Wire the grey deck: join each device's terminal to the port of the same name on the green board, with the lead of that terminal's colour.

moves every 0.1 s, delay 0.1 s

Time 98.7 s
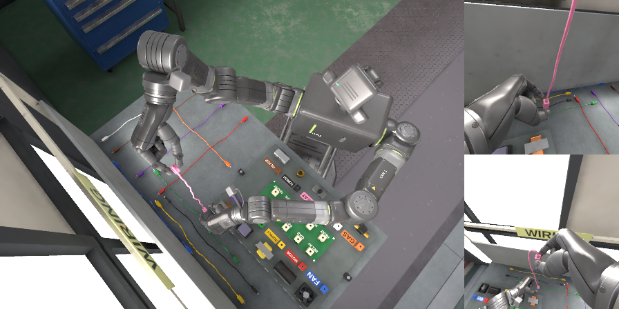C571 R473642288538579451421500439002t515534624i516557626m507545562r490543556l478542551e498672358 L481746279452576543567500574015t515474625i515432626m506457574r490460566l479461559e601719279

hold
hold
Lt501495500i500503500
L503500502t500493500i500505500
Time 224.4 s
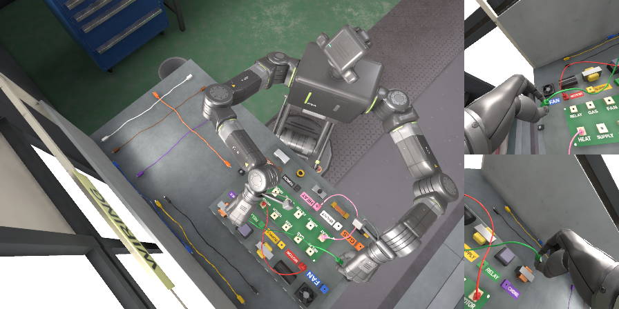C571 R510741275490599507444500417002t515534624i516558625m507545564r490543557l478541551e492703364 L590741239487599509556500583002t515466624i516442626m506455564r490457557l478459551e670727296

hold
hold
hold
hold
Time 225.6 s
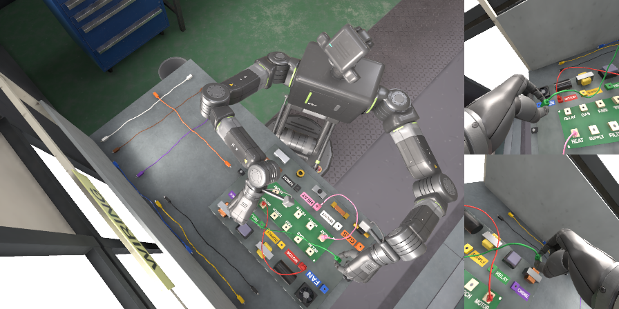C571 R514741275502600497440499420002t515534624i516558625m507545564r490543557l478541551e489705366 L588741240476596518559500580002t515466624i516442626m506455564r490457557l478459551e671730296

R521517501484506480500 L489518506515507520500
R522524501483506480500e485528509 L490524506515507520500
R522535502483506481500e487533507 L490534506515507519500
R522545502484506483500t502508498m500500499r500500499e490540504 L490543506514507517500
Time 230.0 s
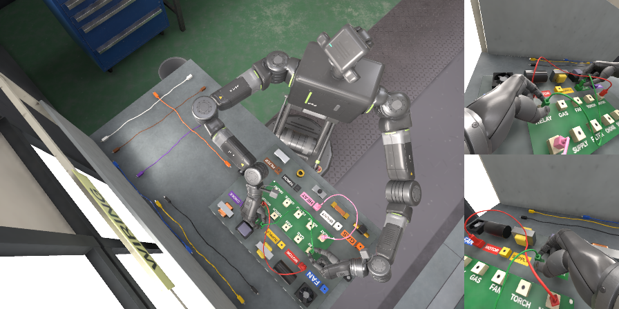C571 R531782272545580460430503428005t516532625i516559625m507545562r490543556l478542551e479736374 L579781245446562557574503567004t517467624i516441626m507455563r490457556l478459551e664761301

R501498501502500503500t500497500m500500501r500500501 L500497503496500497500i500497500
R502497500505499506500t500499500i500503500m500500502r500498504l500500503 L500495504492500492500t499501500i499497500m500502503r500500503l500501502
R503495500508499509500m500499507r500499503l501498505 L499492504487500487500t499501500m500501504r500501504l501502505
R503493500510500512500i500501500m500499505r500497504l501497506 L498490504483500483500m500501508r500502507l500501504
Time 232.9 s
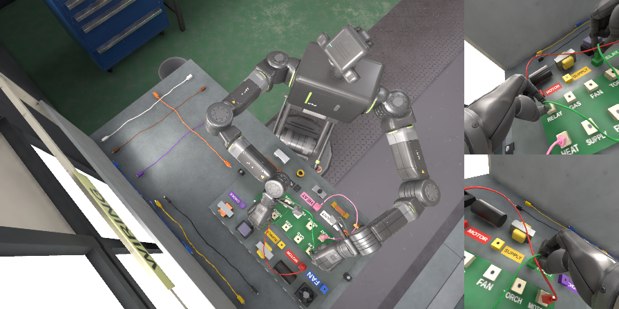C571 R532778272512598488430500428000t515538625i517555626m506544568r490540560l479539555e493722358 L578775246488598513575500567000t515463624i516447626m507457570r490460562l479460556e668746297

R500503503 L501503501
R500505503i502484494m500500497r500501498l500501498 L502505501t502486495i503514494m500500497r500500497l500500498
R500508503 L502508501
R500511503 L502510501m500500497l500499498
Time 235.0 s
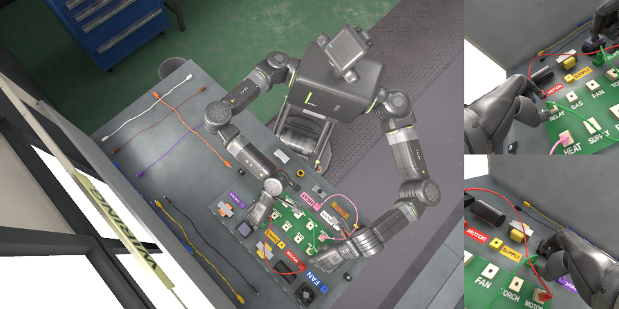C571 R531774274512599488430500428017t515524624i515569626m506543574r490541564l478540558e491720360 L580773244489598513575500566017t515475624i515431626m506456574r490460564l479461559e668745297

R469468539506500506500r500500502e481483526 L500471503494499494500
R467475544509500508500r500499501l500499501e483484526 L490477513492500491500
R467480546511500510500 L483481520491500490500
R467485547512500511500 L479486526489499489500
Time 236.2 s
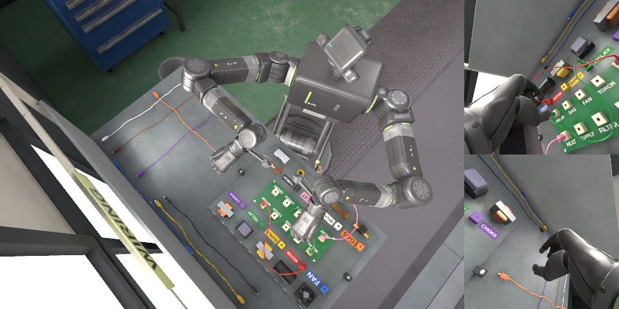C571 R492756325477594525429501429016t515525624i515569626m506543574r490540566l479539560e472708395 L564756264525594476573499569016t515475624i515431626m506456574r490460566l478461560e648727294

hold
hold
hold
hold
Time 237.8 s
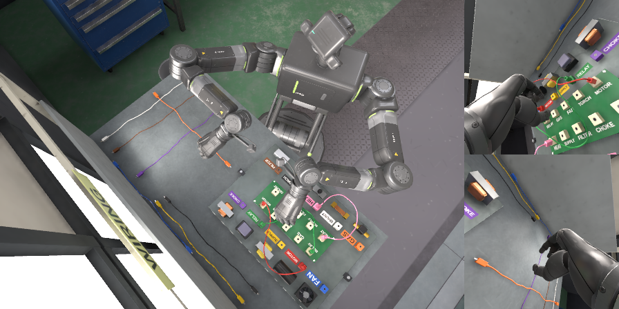C571 R478756342475593527429501430016t515525624i515569626m506543574r490540566l479539560e458708410 L550756279526593475572499569016t515475624i515431626m506456574r490460566l478461560e633727309

B472440501
B474442501
B476447500
B479454500
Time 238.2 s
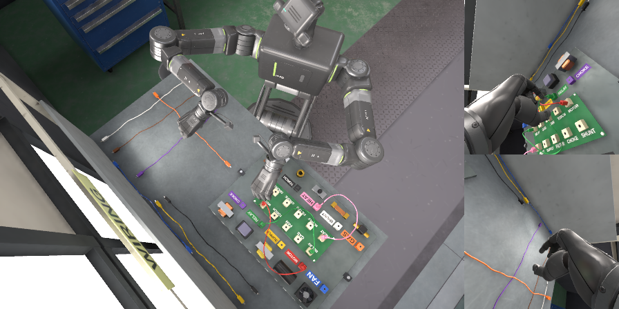C571 R458756362476593526429501430016t515525624i515569626m506543574r490540566l479539560e440708429 L531755300526593474572499569016t515475624i515431626m506456574r490460566l478461560e615727329

B483464500
B488476501
B494487500
hold
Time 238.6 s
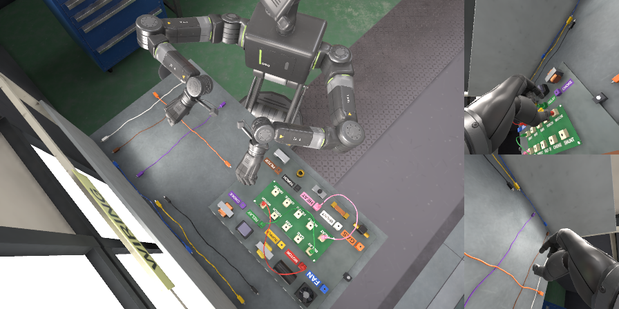C571 R447756374476593526429501430016t515525624i515569626m506543574r490540566l479539560e428707440 L519756312526593475572499569016t515475624i515431626m506456574r490460566l478461560e604727342

hold
hold
hold
hold
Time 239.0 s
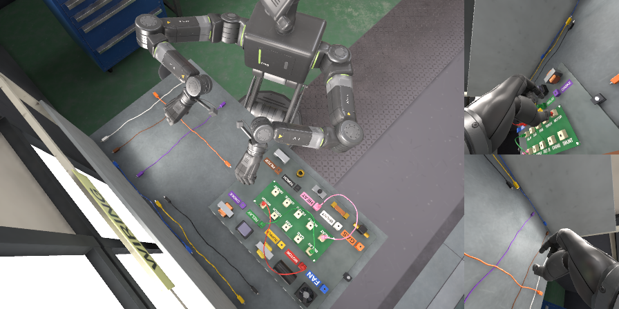C571 R447756374475593527429501430016t515525624i515569626m506543574r490540566l479539560e428708441 L519756312526593475572498569016t515475624i515431626m506456574r490460566l478461560e603727342

hold
hold
hold
R499499504501500501500 L500500503499500499500
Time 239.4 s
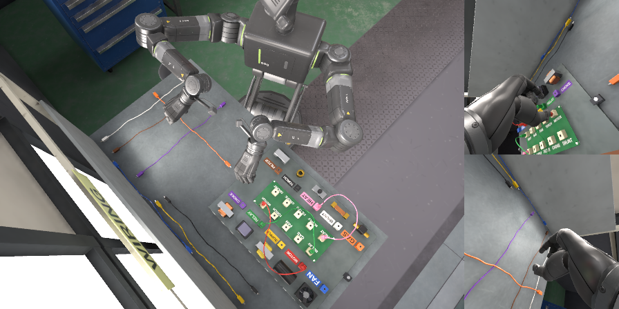C571 R446756375475593526429501430016t515525624i515569626m506543574r490540566l479539560e427708442 L519756313526593475572499569016t515475624i515431626m506456574r490460566l478461560e603727342

R494499511502500503500 L496500508497500498500
R484500525505500506500 L487500517494500495500
R475502537509500509500e493497528 L481502524491500491500
R469506546511500511500e492501534 L475505530489500489500
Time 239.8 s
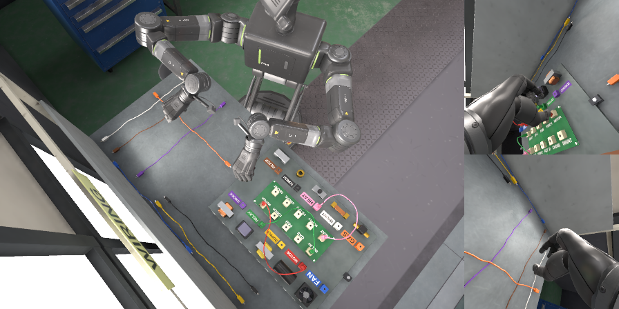C571 R443756379472591530429501430016t515525624i515569626m506543574r490540566l479539560e426708445 L517756315529591471572499569016t515475624i515431626m506456574r490460566l478461560e599726343

R466509550512500513500e490510538 L474509532487499488500
R465514552512500513500e491519539 L474515532487499488500
R466518550512500513500 L475520530488500489500
R467524548511500512500 L478526527489500490500
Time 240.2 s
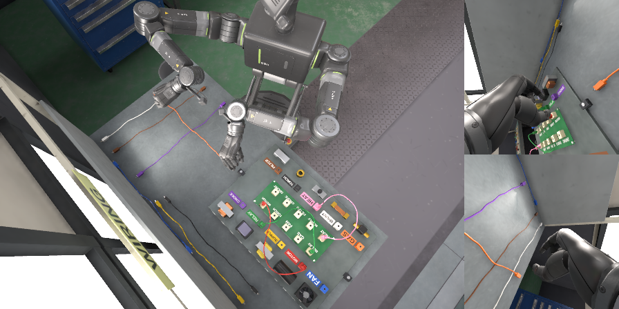C571 R429760400458579544429500430016t515525624i515569626m506543574r490540566l479539560e423711461 L506760328543579456571499570016t515475624i515431626m506456574r490460566l478461560e581724346

R469531545510500511500 L481532524490500490500
R474539539509500509500 L485540520491500492500
R480545531507500507500 L489545515493500494500e471535517
R489544517e500521510 L495544508e483544513
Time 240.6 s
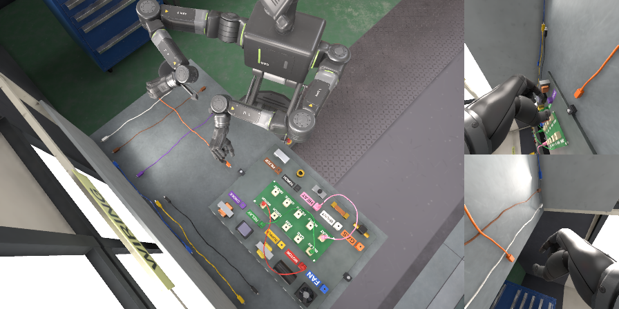C571 R415772419447565554429500430016t515525624i515569626m506543574r490540566l479539560e421723477 L498772337553565446571500570016t515475624i515431626m506456574r490460566l478461560e565730353

R497537506e499515499 L500538503e493544510
R501524501e499509495 L502525500500500500500e497532507
R502512500e499504497 L502513500e497520506
Re500502500 L501504501
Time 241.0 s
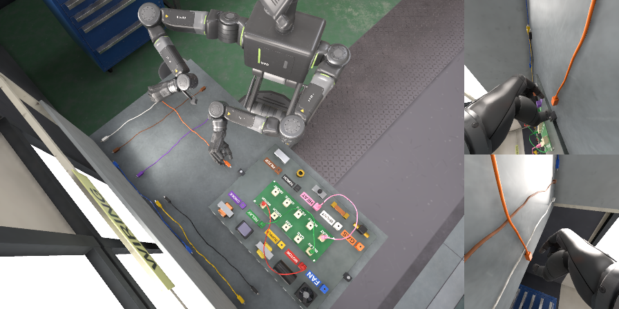C571 R412787424445561556429500430016t515525624i515569626m506543574r490540566l479539560e421729478 L496788339555562444571500570016t515475624i515431626m506456574r490460566l478461560e562745357

hold
R501499500
hold
hold
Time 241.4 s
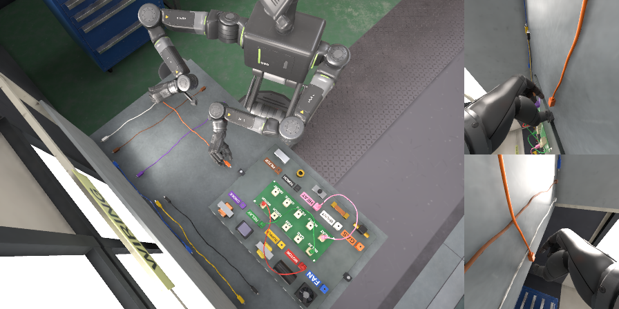C571 R412789424445562556429500430016t515525624i515569626m506543574r490540566l479539560e421729478 L496789339555562444571500570016t515475624i515431626m506456574r490460566l478461560e562748357

hold
R502498500 L502498500
hold
R502498500
L502499501
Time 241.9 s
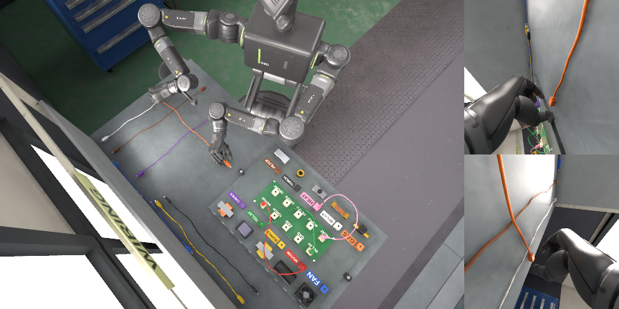C571 R412788423445562556429500430016t515525624i515569626m506543574r490540566l479539560e421729478 L496788339555562444571500570016t515475624i515431626m506456574r490460566l478461560e562747357

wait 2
R501505501500501501500t500505500i500494500 L501506501t500496500i500506500
R501512501 L501512501
R501513501i501494500 L501514501t500496500i500506500
R501509501t500504500i501494500 L501509501t500496500i501507500e496510506
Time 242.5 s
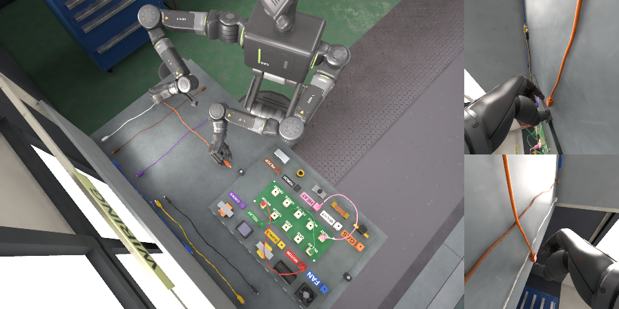C571 R412791423445561557428500430011t515528624i515565626m506543574r490540566l479539560e421729476 L497791339555562444571500570011t515472624i515435626m506456574r490460566l478461560e562749357

R501504501t500504500i501494500 Lt500496500i501506500e496508505
Ri500494500 Lt500496500i501507500
Rt499504500i500494500 L501500501t500496500i501507499
Rt500501500i500497499 Lt500496500i501508499
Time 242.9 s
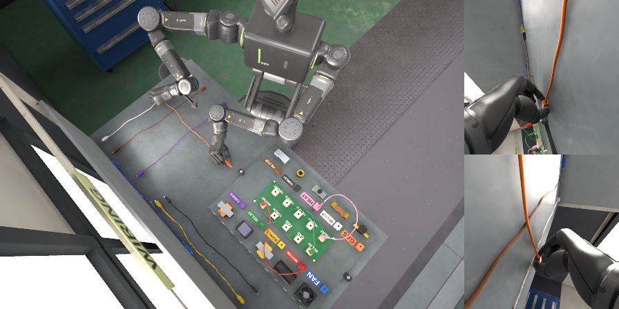C571 R412793424445561557428500430004t515532624i516559626m506543574r490540566l479539560e421730475 L496793339555562444571500570004t515468624i516441626m506456574r490460566l478461560e562751358

Rt501507498i502492497m500500499r500500499l500500499 Lt500495498i501508497l500500499
Rt502514495i503486494m500500497r500500497l500500497 Lt501488496i502514495m500500497r500500497l501500497
Rt502518494i503483493 Lt502483494i503519492
R502498500m500500497r500500497l501500497 L502499500t501488496i502512495m500500497r500500497e497506504
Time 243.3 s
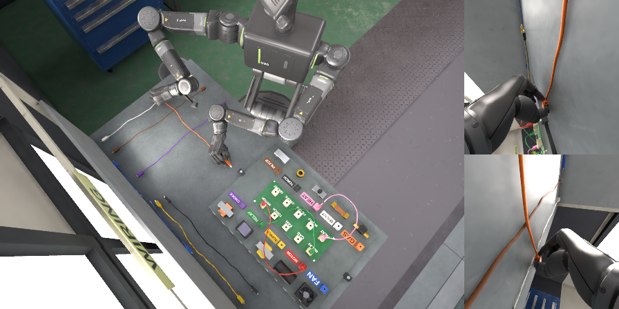C571 R412793424445561557428500430002t515533624i516557626m506543573r490540565l479539559e421730476 L496793339555562444571500570002t515467624i516444626m506456574r490460565l479461559e562752358

Ri503482493m500500497r500500497l501501498 L502498500t501487496i502514495m500500497r500500497l501499497
Rm500500497l501501498 Lt501488496i502512495m500500497
Rm500500497r500500497l500500498 Lt501493498i501508497m500500497r500500497
Lm500500497r500500497l500500498
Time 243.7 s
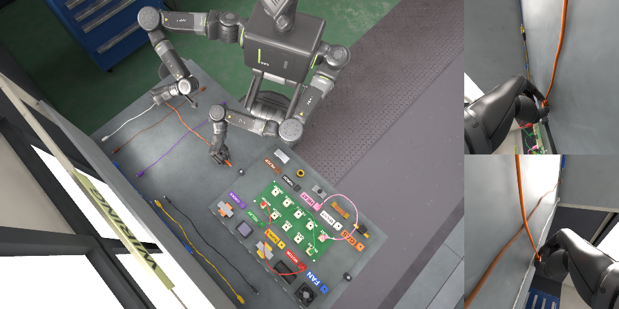C571 R412793423445561557428499430001t515534624i519556626m506544569r490540561l479540556e421730475 L496793339555562444571500570002t515467624i516444626m506456569r490460561l479460555e563753358

Rt503517494m500500497r500501497l500500498 Lm500500497l500500498
R502500501 Lm500500497r500499498
R502495501t504517494i500483493m500500497r500501498l500501498 L501494501
R502488500 L501486501t501492498m500499498r500499499l500499499
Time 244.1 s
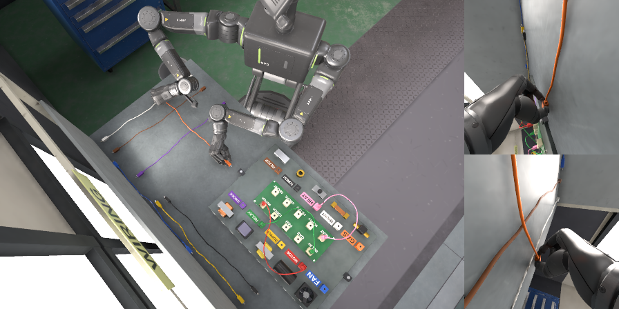C571 R412793424445561557428499430001t515534624i519556626m506544566r490540558l479540553e421730476 L496793339555562444571500570003t515467624i516444626m506456566r490460558l479460553e563753358

R503470499m500501498r499501498l500501498 L500469502
R505456498 L500456503
R507453496500499499500 L500453504501500501500i501507498r499499499l500499499e492472498
R509458494499499499500t504517494m500501499r500502499 L501458504e494466497
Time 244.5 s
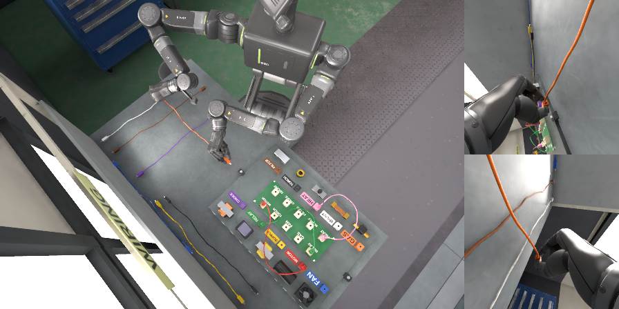C571 R413782423445561556428500430001t515534624i517557626m506544563r490541556l478541551e421728479 L496782340555562444571500570003t515467624i516444626m506455564r490459558l479459552e562748357

R510461493499498499500e500489500 L502461502501500501500e496461497
R515458488497496497500e501482496 L507458501503501503500e504455495
R524452481495493494500e501478492 L515453500506501506500e516449491
R533451474493489491500e501477488 L525451497509502509500t501492498i501509497r500499500e532446487
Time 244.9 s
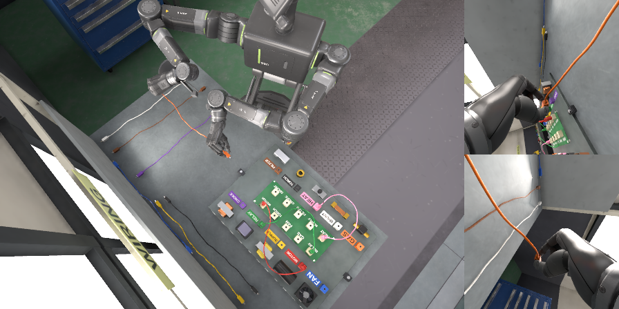C571 R416766419445564553431500428002t516534624i517557626m506545563r490543555l478541551e421723479 L496766341553564445572500570003t515467624i516443626m506455564r490458557l478458551e563732354

R539456470492486489500e502478487 L533455495511503510500e543450487
R542462467490484486500 L540461492513503512500t501490497i502511496m500500499r500499499e556455488
R544469465490482484500 L545469490514504513500t501488496i502512495e564471489
R545476463491481482500 L548476488515504513500t502486496i503514495e569492489
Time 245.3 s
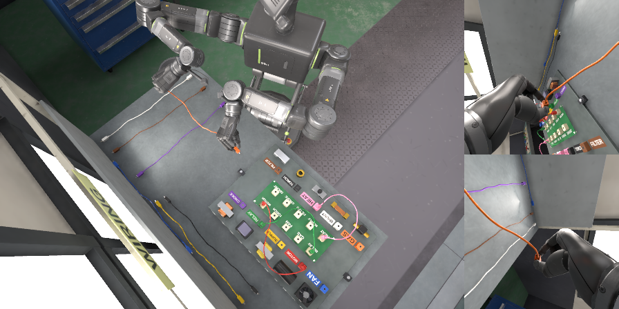C571 R430748407447578535445500416002t517534624i517557626m506545562r490543555l478541551e422713472 L508748339542578453575500567003t515467624i516444626m506455564r490457557l478458551e581711348

R546483462492481481500 L548484489516504513500t502484495i503515494
R546490460493481480500 L546490490516504513500t502483494i503517493
R547495459494481480500 L544495491515504512500
R545498461496482481500 L540498492515503511500
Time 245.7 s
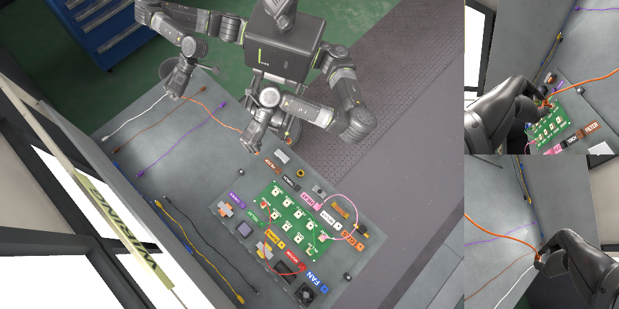C571 R449741390463592512470501405002t517534624i517557626m506545562r490543555l478541551e424707466 L526741334523593470579500562002t515466624i517444626m506455563r490457556l478458551e611712345

R541499463497484483500 L536499494514503510500t502489497i501512496m500500499
R531500472498488487500e502500483 L527499496510503508500t502494498i500508497
R519501483499492491500 L517499498506502504500
R508501493 L508499500503500502500t502493498m500500501
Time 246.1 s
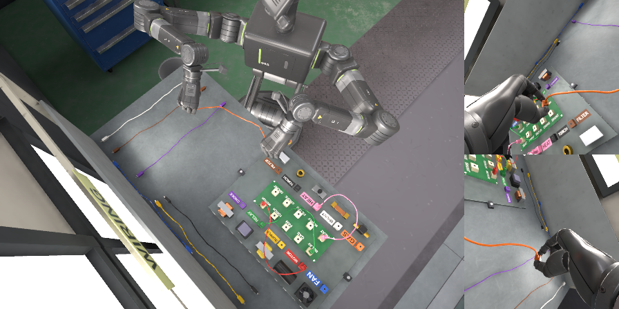C571 R466741374483599502492501400002t517534624i517557626m506545562r490543555l478541551e425705456 L539741332508599487581501558002t515467624i517444626m506455563r490457556l478458551e631720347

R502501498499499498500 L503499500i501507498
L502500500500500500500
R502500500
hold
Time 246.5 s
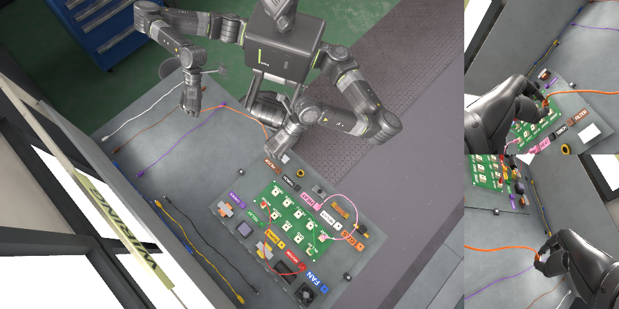C571 R468741372488599501496500400002t517534624i517557626m506545562r490543555l478541551e425705456 L541741332507599490582500558003t516467624i516443626m506455563r490457556l478458551e633721348

hold
hold
hold
hold
B502505498
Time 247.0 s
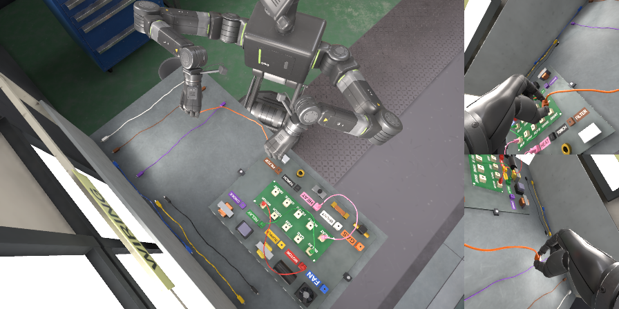C571 R468741372487599501496500400002t517534624i517557626m506545562r490543555l478541551e425705455 L541741331507599490582500558003t516467624i516443626m506455563r490457556l478458551e633721348

B505514496
B508524492
L505501498 B511534490
B514543487
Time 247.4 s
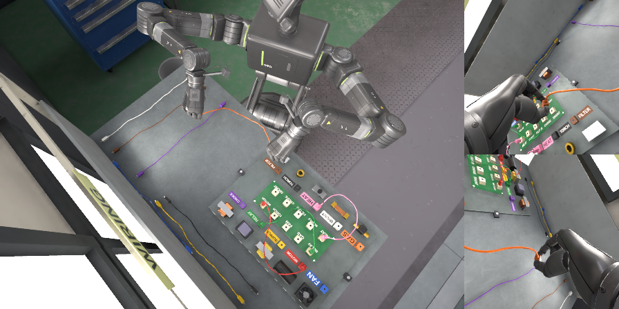C571 R472741369488599501494500400002t517534624i517557626m506545562r490543555l478541551e429705453 L544741327507599490583500556003t516467624i516443626m506455563r490457556l478458551e636721343

B517550484
B520556482
B522561480
Lt500493498i501508497 B523565479
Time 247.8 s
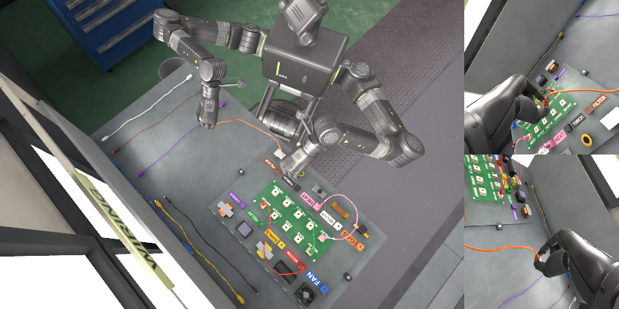C571 R485741358487599502489500401002t517534624i517557626m506545562r490543555l478541551e445705445 L555741313506599489585500553003t516467624i516443626m506455563r490457556l478458551e647721326

B524569478
B524568479
B523566479
B522564480
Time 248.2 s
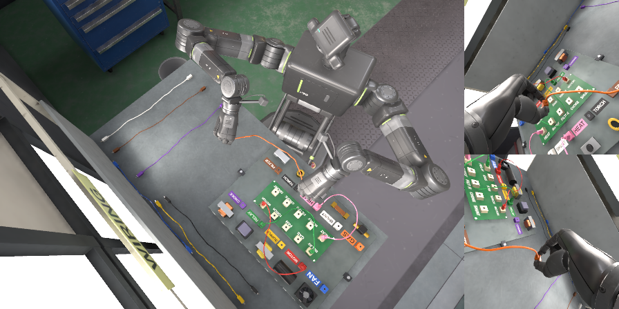C571 R501741343487599502483500401002t517534624i517557626m506545562r490543555l478541551e466706434 L569741294506599489588500547003t515467624i516444626m506455564r490457556l478458551e659720301

B521560481
B519554483
B517548485
B514540487
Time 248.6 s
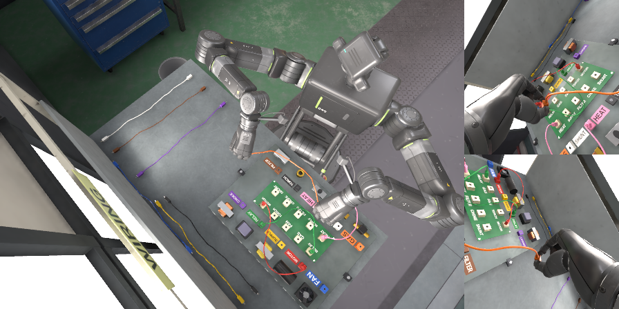C571 R515741329488599503478500402002t517534624i517557626m506545562r490543555l478541551e484706422 L579741276505599489591500542003t515467624i516444626m506455564r490457556l478458551e670720278

B511532490
B507522493
B504512496
hold
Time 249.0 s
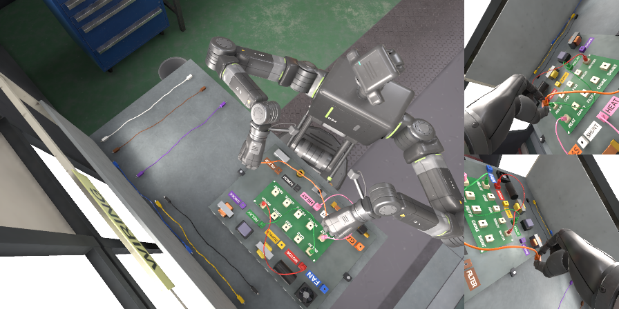C571 R521741321488599504475500403002t517534624i517557626m506545562r490543555l478541551e494706414 L584741267505599489592500540003t515467624i516444626m506455564r490457556l478458551e676720265

hold
hold
hold
hold
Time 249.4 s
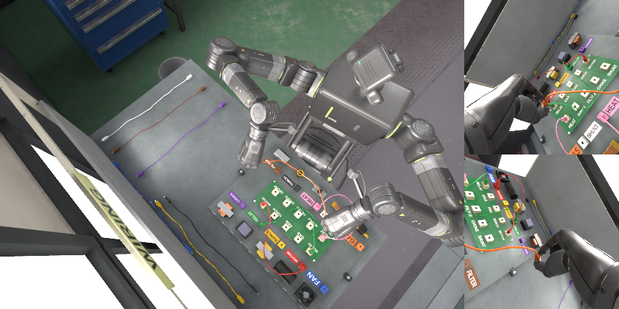C571 R520741322488599503475500403002t517534624i517557626m506545562r490543555l478541551e495706414 L583741267505599489592500540003t515467624i516444626m506455564r490457556l478458551e676720264

hold
hold
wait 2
R504500497500499499500 L504500500501500501500
R508500491499497497500 L508500498503501502500
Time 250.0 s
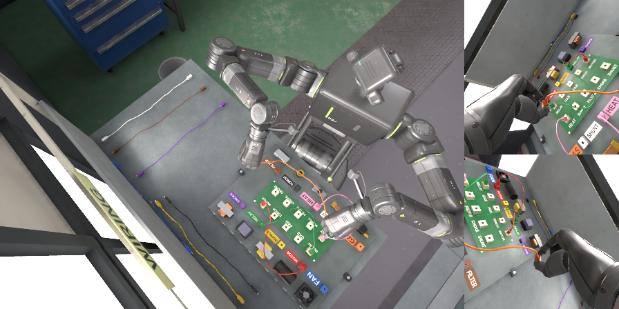C571 R520741322488599503475500403002t517534624i517557626m506545562r490543555l478541551e495706414 L584741267505599489592500540003t515467624i516444626m506455564r490457556l478458551e676720264

R516500479498492492500 L517500494508502503500
R525500467498488488500 L526501490512503505500
R531502457498485485500 L533502486515503507500
R535504452498483483500e502506454 L536504485516503508500
